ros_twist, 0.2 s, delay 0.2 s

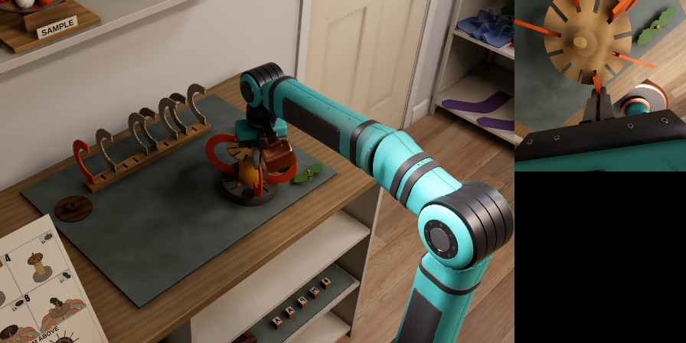R 591 -3 155, 3 0 -100, -39 -92 -1, 3. Base. Camera -365 741 1176, 60 -46 -65, -59 -81 3

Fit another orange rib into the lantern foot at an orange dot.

twist: {linear: {x: 0.000, y: 0.000, z: 0.000}, angular: {x: -0.01, y: 0.00, z: 0.00}}
gripper: {position: 0.018}
cmd_vel: {linear: {x: 0.000, y: 0.000}, angular: {z: 0.00}}
